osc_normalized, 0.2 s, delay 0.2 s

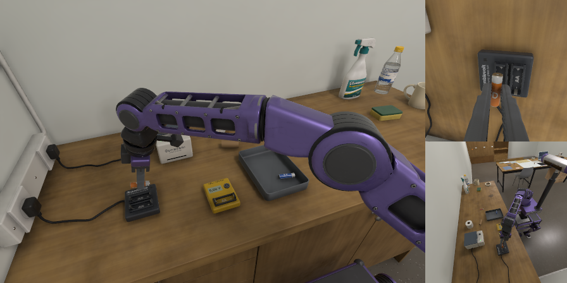R 524 525 91, 21 20 -96, -98 9 -20, 13. Camera 59 453 532, 77 -22 -60, -31 -95 -5

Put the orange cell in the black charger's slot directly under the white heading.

[-0.005, 0.009, 0.003, 0.000, 0.000, 0.000, 1.00]
